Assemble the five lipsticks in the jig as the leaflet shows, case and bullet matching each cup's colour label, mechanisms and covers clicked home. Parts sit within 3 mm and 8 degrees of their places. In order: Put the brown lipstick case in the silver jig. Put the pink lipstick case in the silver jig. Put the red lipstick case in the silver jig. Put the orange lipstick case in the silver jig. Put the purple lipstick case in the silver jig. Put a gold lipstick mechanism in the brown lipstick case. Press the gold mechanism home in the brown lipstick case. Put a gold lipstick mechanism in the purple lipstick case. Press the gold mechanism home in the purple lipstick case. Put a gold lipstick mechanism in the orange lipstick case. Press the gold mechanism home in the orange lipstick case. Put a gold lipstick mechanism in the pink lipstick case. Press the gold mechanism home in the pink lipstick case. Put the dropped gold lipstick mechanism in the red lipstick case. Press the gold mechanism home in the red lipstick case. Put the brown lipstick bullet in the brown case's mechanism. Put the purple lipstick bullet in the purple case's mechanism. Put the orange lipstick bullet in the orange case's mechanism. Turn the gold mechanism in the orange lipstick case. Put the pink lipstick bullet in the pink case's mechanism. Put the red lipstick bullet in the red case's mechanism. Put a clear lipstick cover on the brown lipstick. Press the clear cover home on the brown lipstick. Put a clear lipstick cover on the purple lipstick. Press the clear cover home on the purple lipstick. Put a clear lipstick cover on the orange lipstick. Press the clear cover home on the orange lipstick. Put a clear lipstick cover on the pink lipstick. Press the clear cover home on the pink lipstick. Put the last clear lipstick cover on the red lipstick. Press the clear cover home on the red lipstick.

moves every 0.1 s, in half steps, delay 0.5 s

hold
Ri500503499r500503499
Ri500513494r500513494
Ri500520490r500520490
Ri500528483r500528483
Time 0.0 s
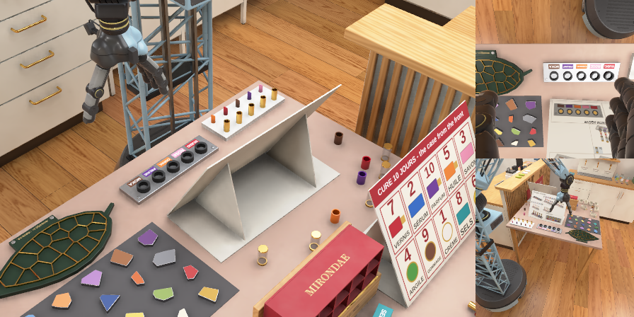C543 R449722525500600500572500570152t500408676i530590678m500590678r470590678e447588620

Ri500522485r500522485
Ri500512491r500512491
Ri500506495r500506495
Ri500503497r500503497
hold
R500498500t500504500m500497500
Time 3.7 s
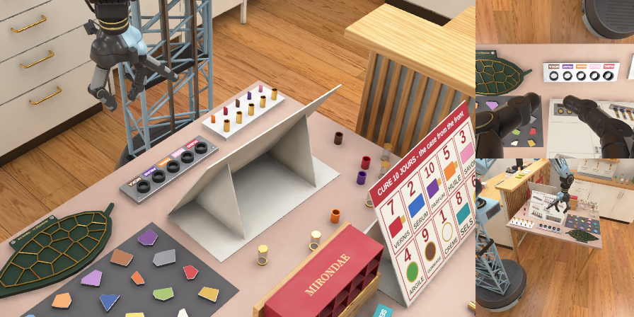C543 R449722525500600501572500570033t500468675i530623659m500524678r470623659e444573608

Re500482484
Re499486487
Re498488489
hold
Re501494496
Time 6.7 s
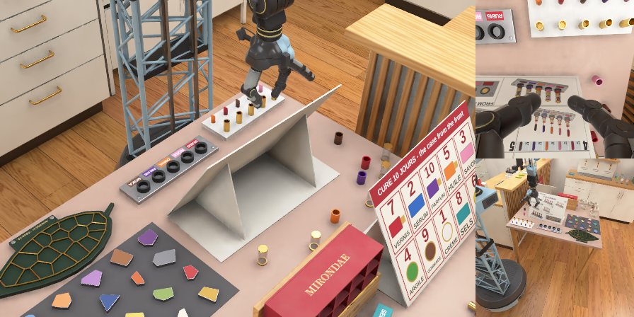C543 R534747561502600502574497567036t500469675i530625657m500528678r470625657e503569590

R604550511500498498500
R583558480500496498500
R561562457500494498500
R538558451
R520546459500496498500
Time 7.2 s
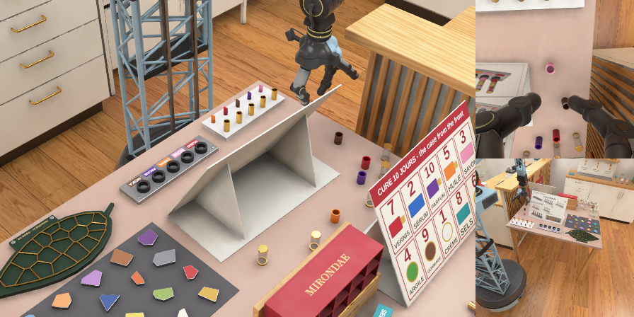C543 R566756576503600502575496567036t500469675i530625657m500528678r470625657e532576596

R505524477
R500508490
hold
hold
R496514499m500499500
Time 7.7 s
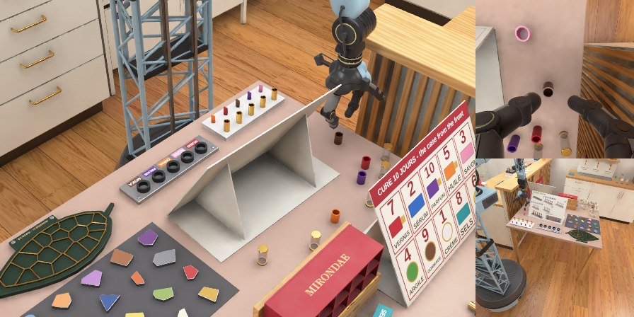C543 R583771569503600503572496569036t500469675i530625657m500528678r470625657e544593592

R494528499t500504500m500496500
R494538499
R498536500t500505500m500495500
R498530502t500507500m500496500
R500520500m500496500
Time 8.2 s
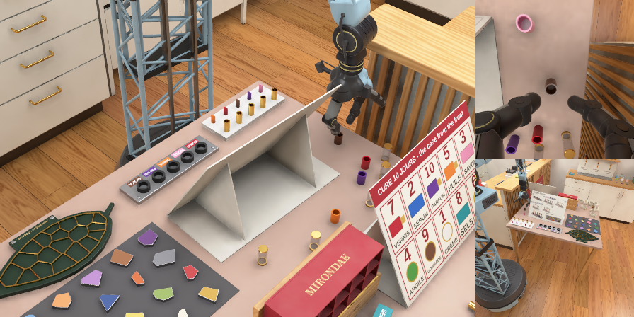C543 R584773567504600503572495570036t500469675i530625657m500528678r470625657e544597590

R500510498m500496500
R500504500t500504500m500496500
Rm500496500
Rt500501500i500499501m500497499r500499501
R500496502t500502499i500493506m500494498r500493506
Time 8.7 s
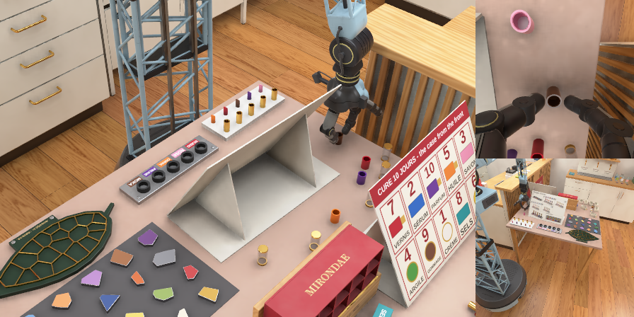C543 R583782567503600503572495570024t500475675i530625657m500523678r470625657e545604588

R495484511500502500500
R488468524500504500500t500505499i500492506m500493498r500492506
R469452544500508500500i500492506r500492506
R450446558500510500500i500492506r500492506
R427450551500512500500t500505498i500492505m500493497r500492505
R411460531500512500500t500506498i500492505m500491497r500492505
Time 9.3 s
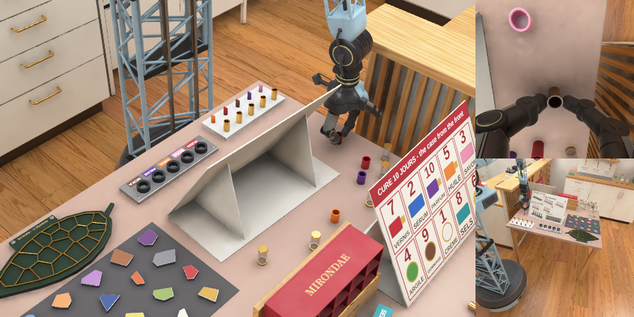C543 R583782567504600503572495570018t500478676i530623658m500520678r470623658e546605588

R392468498502514500500i500492505m500490497r500492505
R379474474502512500500t500507497i500492505m500489496r500492505
R372478457502512502500i500492504r500492504
R377484447502512502500m500489496
R380488442502512500500t500507498i500496502r500496502
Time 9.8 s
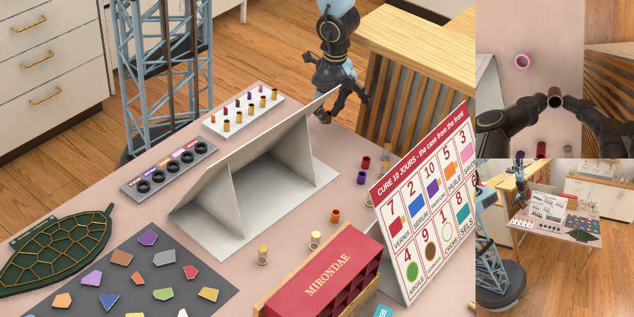C543 R573771577504600502576495564017t500479676i530611668m500519678r470611668e543591593

R381490438500512500500i500496502r500496502
R379490436500512500500
R382492434500514502500
R382496432500516500500e394504480
R385498431500518500500e397508483
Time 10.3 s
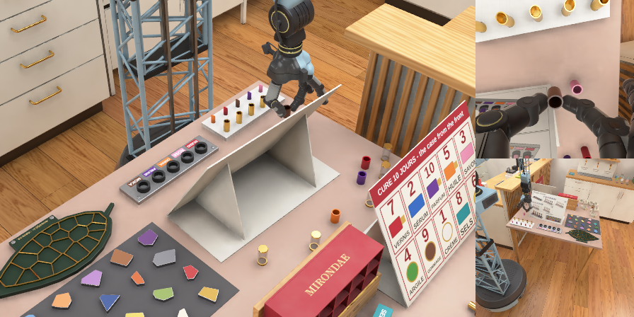C543 R544765571504600502583496555016t500480675i530598675m500519678r470598675e522582587

R385500429500518500500
R387502427500518502500
R388508425500518500500
R390512424500518500500
R388516423498516500500
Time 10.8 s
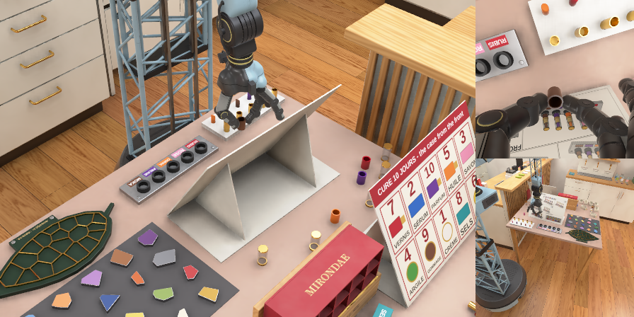C543 R513763555504600502589495545016t500479675i530595676m500519678r470595676e493582579

R392522426498516500500
R395528431498516502500
R404532437500516502500
R427532451500512500500
R452528467498508500500
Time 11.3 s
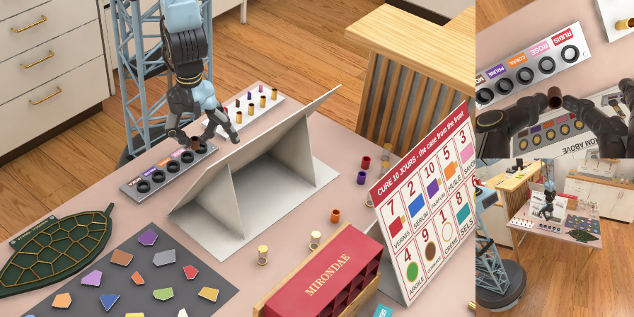C543 R484764536505600502595495530016t500479675i530595676m500519678r470595676e467587576

R477516484
hold
hold
hold
R500506498
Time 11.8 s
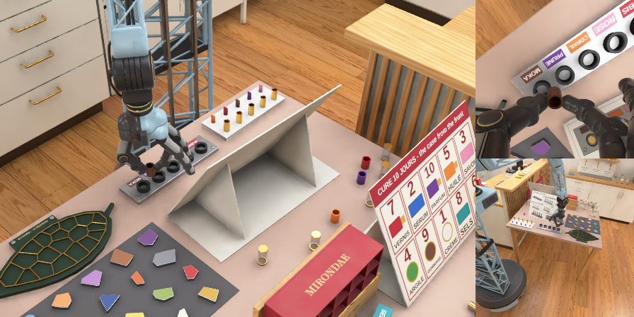C543 R459771519505600502598495517016t500479675i530595676m500519678r470595676e448600573

R500514498
R500518498
R500518498
R500520500
R500520502
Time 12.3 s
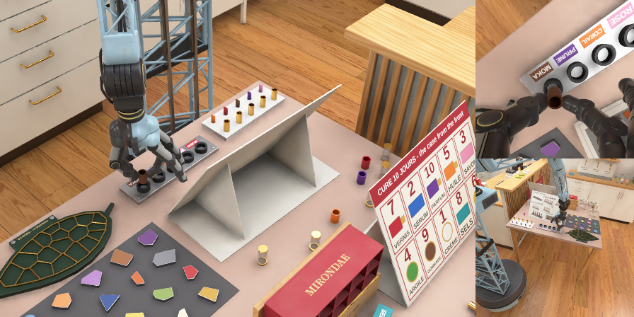C543 R456773517505600500599495516016t500479675i530595676m500519678r470595676e446603573

R500514500
R500510500
hold
hold
R502500500502500500500t500505498m500492497
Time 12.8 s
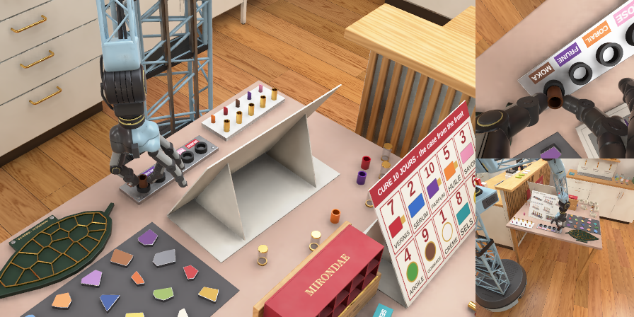C543 R456778517505600500599495516016t500479675i530595676m500519678r470595676e446606571

R502498500502498500500t500502499m500497499
Rt500499500m500501500
R500498502500502500500
Rt500499500m500501500
R500500500t500499500
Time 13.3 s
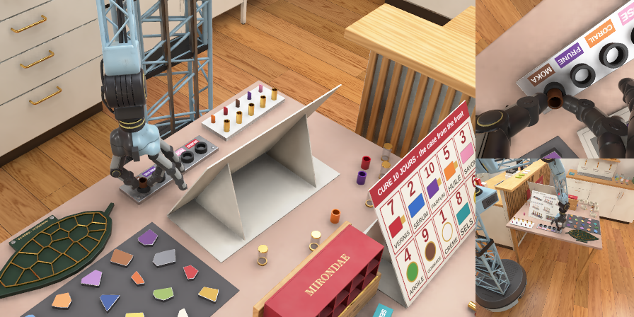C543 R456779517505600500599495516016t500479675i530595676m500519678r470595676e446608571

Rt500497500m500503500
Rt500494500i500510495m500504500r500510495
Ri500517491m500504500r500517491
Rt500497500i500519489r500519489
R500496500i500516489m500502500r500516489
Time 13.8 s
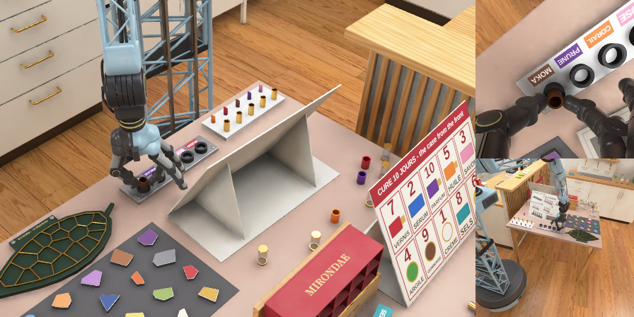C543 R456779517504600501599496516019t500478676i530595676m500521678r470595676e447608571

R502484502t500497500i500512491m500504500r500512491
R507470506i500510492r500510492
R526462522500498500500
R548462542i500503497r500503497
R576468564500496500500
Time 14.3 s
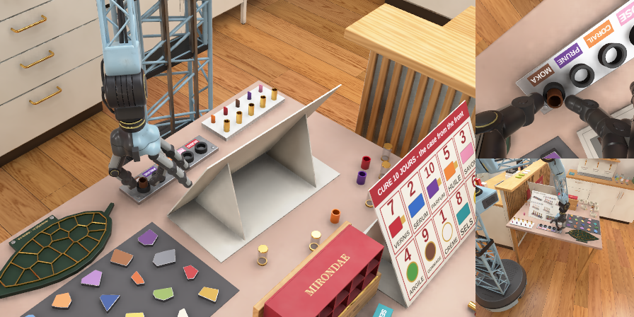C543 R456779517504600501599496516029t500472676i530610669m500525678r470610669e447608571

R593474579500496500500e576442509
R604480585500496500500i500504496r500504496e588450508
R606484586500496500500e593458507
R606488586502496500500e594464509
R603490587502496500500e598470510
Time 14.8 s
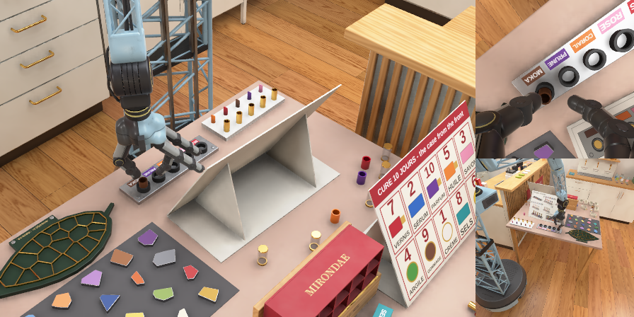C543 R461772521504600501599495517035t500470676i530624658m500528678r470624658e450600573

R605490588502494500500e602474513
R605490588e603476517
R606494584e608482521
R609500580500498500500e612490523
R615506569500500500500e615498524
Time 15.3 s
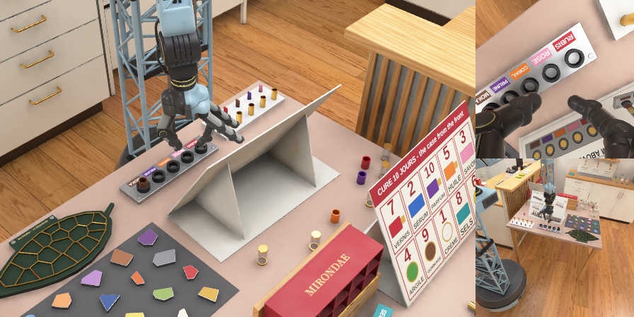C543 R486767542504600500598496520035t500470676i530622660m500528678r470622660e472588575

R622512561500504498500e619508527
R625518547502510498500e618516529
R632524540502514500500e622524532
R647530538500518500500e629532538
R645532531500518500500e620536540
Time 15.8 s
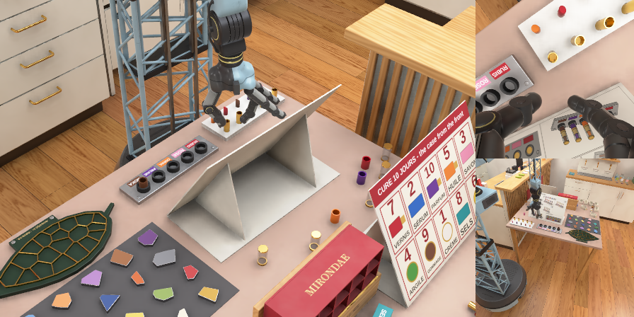C543 R513766563504600500597496523035t500470676i530622660m500528678r470622659e500582580

R600530521500514500500
R554524508500508498500
R524516503
hold
hold
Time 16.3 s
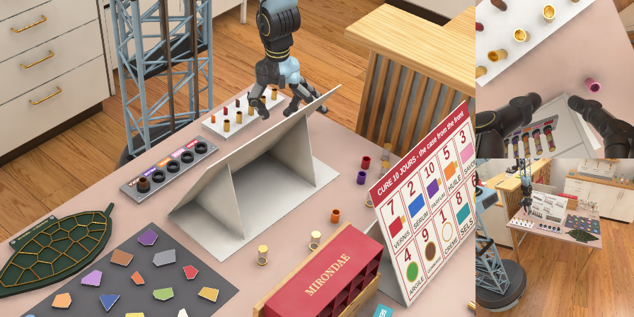C543 R544770574504600501599496514036t500470676i530622659m500529678r470622659e529587587

hold
hold
hold
R500508500i500503497m500499500r500503497
R498518500t500503499i500501499m500495499r500501499
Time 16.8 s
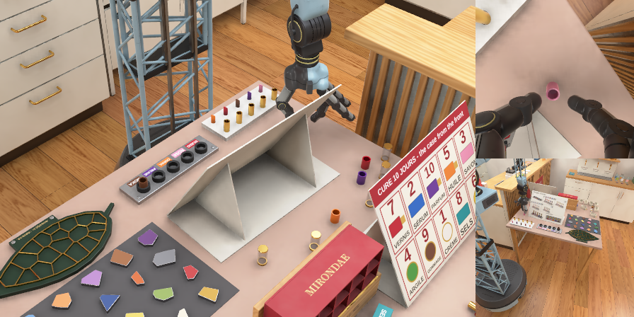C543 R559776577504600501600496507036t500470676i530622659m500529678r470622659e541592591

R498526500t500501500i500503497m500499500r500503497
R498526500t500504500m500496500
R498522500t500507501m500494501
R500514500t500510500m500495500
R500508500t500505500m500495500
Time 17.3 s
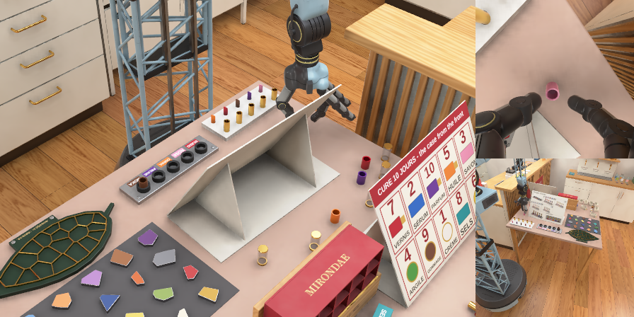C543 R559776577505600501600495507035t500470676i530622660m500528678r470622659e541593591

Rt500505500m500495500
Rt500502499i500503497m500495498r500503497
Rt500504498i500501499m500492497r500500499
R498498500t500507497i500496503m500488495r500496503
R489484502i500493505m500489496r500494505
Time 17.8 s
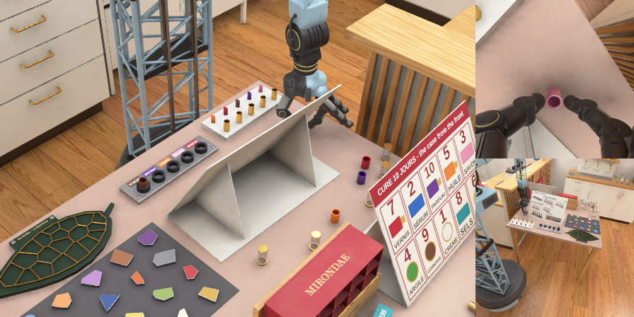C543 R558782577505600501600495507022t500476676i530621660m500522678r470621660e542598588

R473468502500498500500i500493505r500494504
R438456502500494500500i500496503r500496503
R405452501500490500500i500499500r500497502
R382452494500490500500i500501499r500495503
R375454482500492500500i500501499r500497502
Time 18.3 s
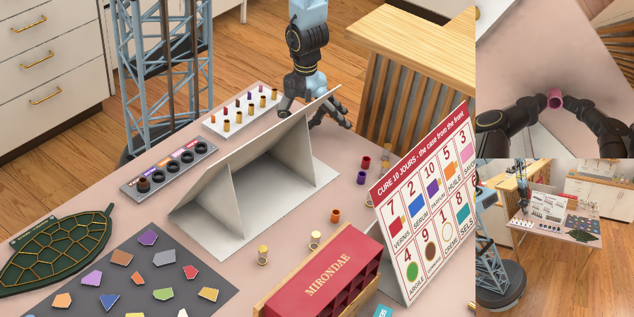C543 R558782577505600501600495507017t500479675i530618663m500519678r470617664e542598588

R374458467r500497502
R377466454r500496502
R380480440502502502500r500498501
R385494429500504502500r500498501
R388508423500508500500r500497502
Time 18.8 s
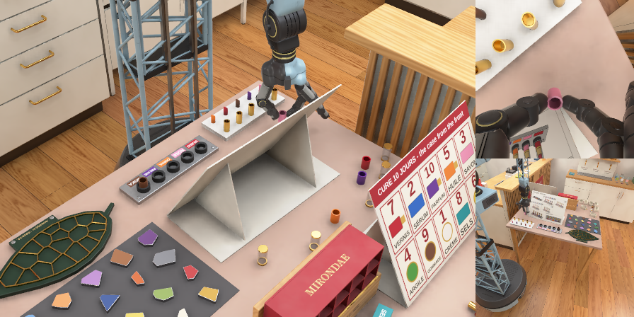C543 R541772577505600500599495513016t500479675i530605672m500519677r470609670e527587586

R391516422500508500500
R392524424500508500500
R403532431500508500500r500500499
R426534448
R452530467t500507498r500500499
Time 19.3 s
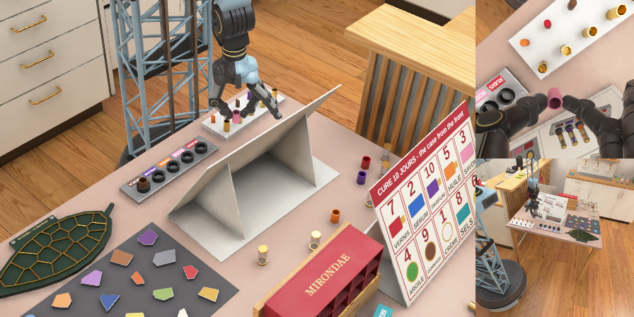C543 R510765565504600500599496514016t500479675i530603673m500519677r470604672e497581580

R477516484498502502500r500496502
Rr500494503
hold
hold
R500506500
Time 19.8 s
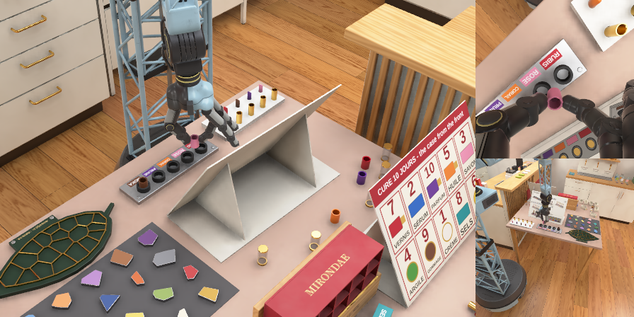C543 R484771547505600501600495508016t500479675i530603673m500519677r470601674e471590574

R500512500502500500500
R500516500
R500518500
R500520500
R500518500
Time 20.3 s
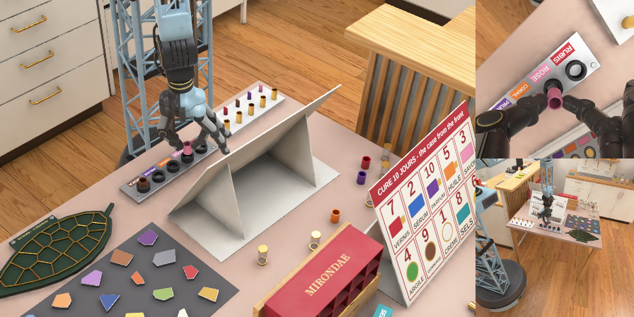C543 R481773545504600500600496507016t500479675i530603673m500519677r470596676e470592573

R500514500
R500510500
R500506500
hold
hold
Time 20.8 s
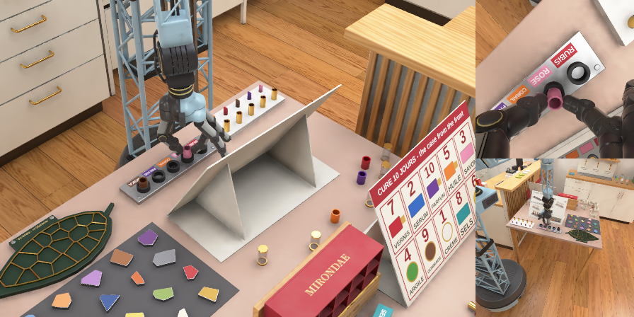C543 R481777545504600501600496507016t500479675i530603673m500519677r470596676e470596571

R500500500t500503499i500502499m500495499
R500498500500498500500t500499500i500501500m500499500
Rm500501500
R500500500500500500500t500499500
R502500502500502500500t500499500i500499501m500501500
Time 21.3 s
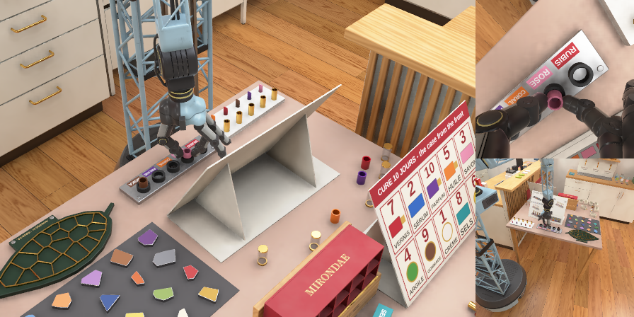C543 R481779545504600501600496507016t500479675i530603673m500519677r470596676e470598571

Rt500498500i500500501m500501500r500502499
R500500500t500495500i500502499m500504500r500504498
Rt500495500
Rt500497500i500509494r500509495
Ri500508495r500516490
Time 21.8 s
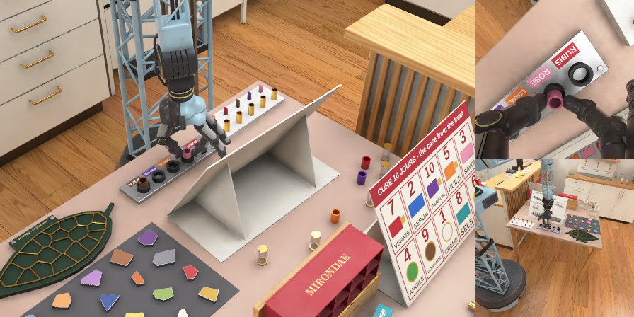C543 R481779545504600501600496507020t500478676i530604673m500521678r470596676e470597571

R502490502t500497500i500513491m500503500r500518488
R503476503t500496500i500511492m500504500r500517488
R518464512500498500500i500514489
R543462528500496500500r500507495
R573464548500492500500i500508493r500504497
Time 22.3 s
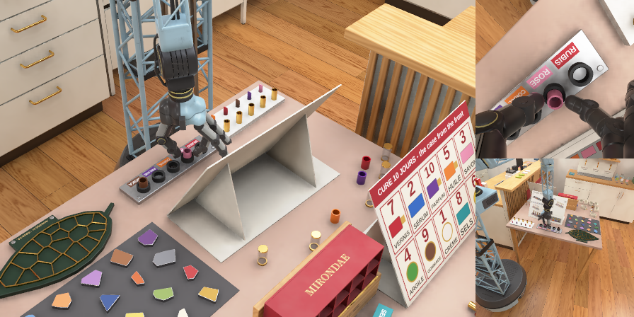C543 R481779545504600501600496507028t500473676i530606672m500525678r470603672e470597571

R597468561500488500500i500504496
R609470570500488500500i500503497
R615472571500488500500i500504496
R620476566500490500500
R624480559500492500500
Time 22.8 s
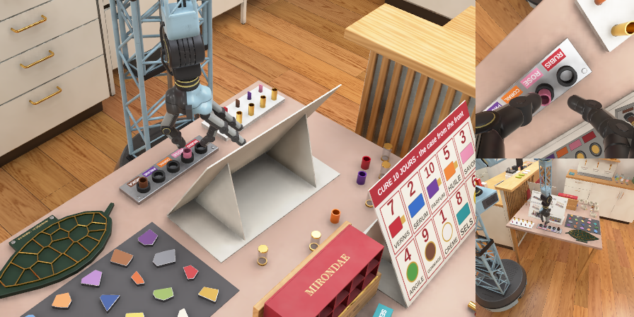C543 R487772549504600501600496509036t500469676i530621660m500528678r470624658e473591573

R628488550
R633494538500500500500
R635502527500504500500
R638506517500508500500
R638510507500508498500e598520537
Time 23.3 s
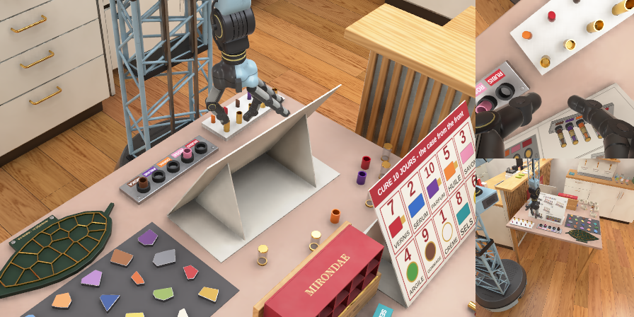C543 R516765565504600500598496518036t500469676i530621660m500529678r470625657e499582580

R638510499500508498500e594524538
R636512488500506500500e586530536
R635512475500506500500e575538529
R625516455498508498500e562546518
R609518428498510498500
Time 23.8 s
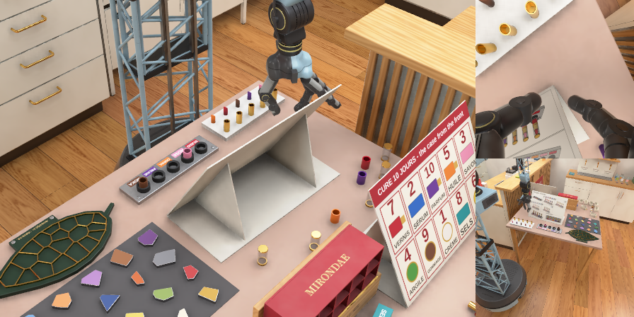C543 R550765573504600500599496515036t500469676i530621660m500529678r470625657e528582590

R589522407500512498500
R570524393500514498500
R547528402500512498500
R529526427498508498500
R514518456498504498500
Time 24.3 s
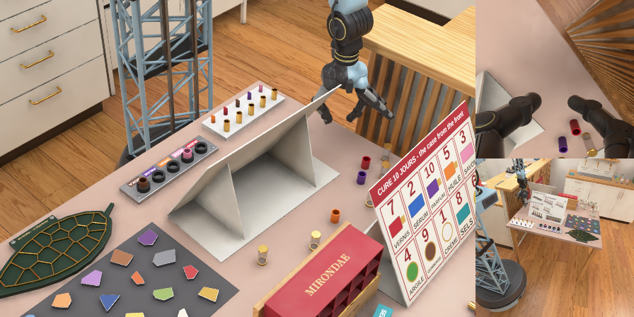C543 R584769566504600500600496509036t500469676i530621660m500529678r470625657e550590598

hold
R499502496
hold
hold
R498510500i500504497
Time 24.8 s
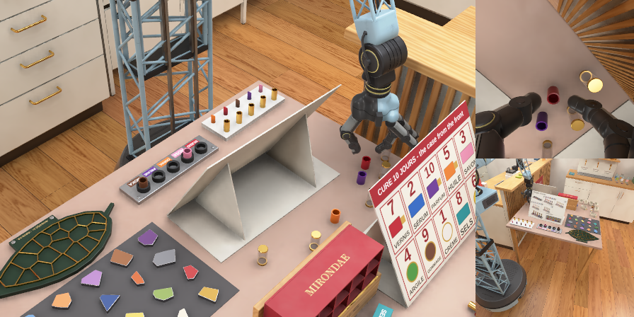C543 R598775544504600501600496499036t500469676i530621660m500529678r470625657e555608593

R496520499500502500500t500503500i500502498m500495499r500499501
R496526499t500501500i500503497m500499500r500500499
R498524500t500504500m500496500
R500522502t500507500m500494500r500501499
R500516502t500510500m500491500
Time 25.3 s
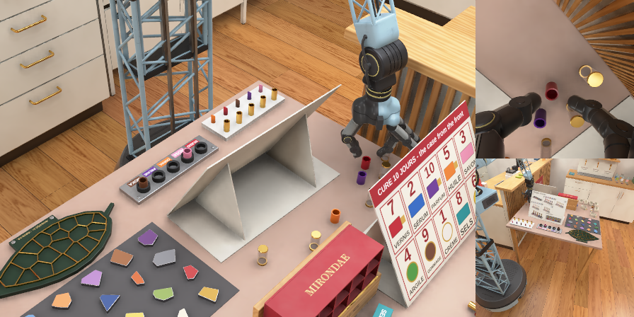C543 R598776543505600500600495499036t500469676i530621660m500529678r470625657e554610592

Rt500502499i500499501m500497499r500503497
R500502500t500505499i500495505m500493498r500500499
Rt500501500i500500501m500498500r500503498
Rt500504499i500497502m500494499r500502498
R500496502t500507498i500496503m500490497r500499501
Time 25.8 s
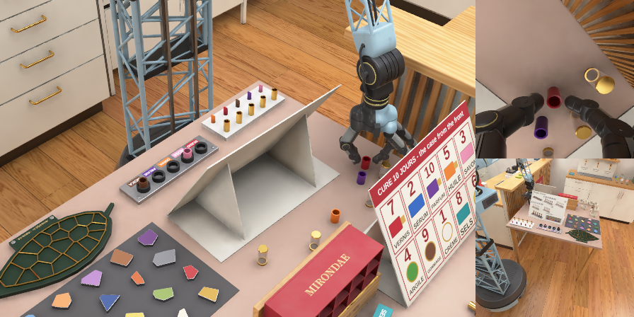C543 R597782543505600500600495498025t500474676i530625657m500523678r470621660e555614591

R498482510i500492507m500489496r500494505
R492466525498498500500t500508498i500494505r500492506
R481456555498494500500i500495503r500493505
R466458587498492502500i500495503r500494504
R444462600500492502500i500497502r500495504
